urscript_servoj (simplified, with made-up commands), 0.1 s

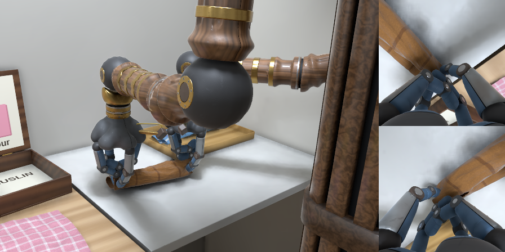R joints -13 -2 -19 90 -1 -87 36, 461 2 38, 3 0 -100, 100 -5 3, 6, tips 0 -17 180, -25 0 112, -2 9 177, 16 0 148. L joints -41 -11 31 98 5 -86 8, 475 214 38, 4 0 -100, -100 6 -4, 1, tips 0 7 176, -25 0 113, 0 -14 180, 16 0 148. Torso joints 622. Camera -353 691 516, 72 -62 -32, -64 -77 3
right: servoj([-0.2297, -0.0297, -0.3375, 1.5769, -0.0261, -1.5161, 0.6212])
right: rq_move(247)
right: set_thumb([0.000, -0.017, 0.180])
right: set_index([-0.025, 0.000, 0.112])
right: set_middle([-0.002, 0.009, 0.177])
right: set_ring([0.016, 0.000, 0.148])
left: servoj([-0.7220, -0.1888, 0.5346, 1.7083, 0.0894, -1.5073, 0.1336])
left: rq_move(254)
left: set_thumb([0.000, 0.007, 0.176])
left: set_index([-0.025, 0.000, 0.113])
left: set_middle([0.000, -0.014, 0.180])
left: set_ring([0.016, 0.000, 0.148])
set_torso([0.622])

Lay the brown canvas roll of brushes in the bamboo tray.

right: servoj([-0.2298, -0.0327, -0.3371, 1.6249, -0.0268, -1.5620, 0.6213])
right: rq_move(255)
right: set_thumb([0.000, -0.007, 0.175])
right: set_index([-0.026, 0.000, 0.113])
right: set_middle([0.000, 0.002, 0.173])
right: set_ring([0.019, 0.000, 0.145])
left: servoj([-0.7163, -0.1936, 0.5326, 1.7567, 0.0917, -1.5522, 0.1344])
left: set_thumb([0.000, 0.004, 0.174])
left: set_index([-0.026, 0.000, 0.114])
left: set_middle([0.000, -0.003, 0.174])
left: set_ring([0.020, 0.000, 0.144])
